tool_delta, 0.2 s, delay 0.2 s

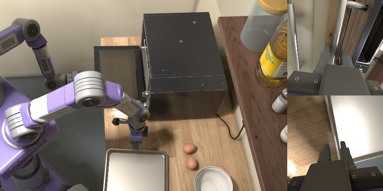R 55 1472 652, 0 99 -14, -3 -14 -99, 26. L -132 1556 1032, 99 4 12, 4 -100 0, 28. Camera 1545, 5 85 52, 100 -6 0

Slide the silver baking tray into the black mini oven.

R509501541500500499500 L500500442
